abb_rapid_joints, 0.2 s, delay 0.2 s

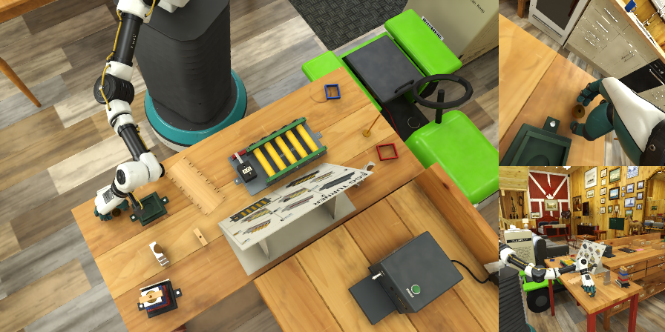R joints 25 62 60 20 -97 93, 308 -774 17, -1 0 -100, -54 -84 0, 39, tips 15 20 124, 24 74 125, 6 74 125, -10 40 66, -21 39 60. Torso joints 272. Base. Camera 816 -847 1315, -17 32 -93, 84 54 3
MoveAbsJ [24.7,62.4,60.4,19.8,-97.3,92.7], vmax, fine, tool0;
g_MoveTo 39.4;
Set_thumb [15.2,19.6,124.1];
Set_index [23.5,74.1,125.4];
Set_middle [6.2,73.9,125.1];
Set_ring [-9.9,40.0,66.3];
Set_little [-21.3,39.2,59.6];
Set_torso [271.9];
Set_base [0.0,0.0,0.0];

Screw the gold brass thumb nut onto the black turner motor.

MoveAbsJ [24.5,62.4,60.6,19.9,-97.3,92.8], vmax, fine, tool0;
g_MoveTo 20.9;
Set_thumb [15.2,31.6,124.1];
Set_index [23.5,62.1,125.4];
Set_middle [6.2,61.9,125.1];
Set_ring [-10.0,39.5,65.8];
Set_little [-20.6,39.4,59.3];
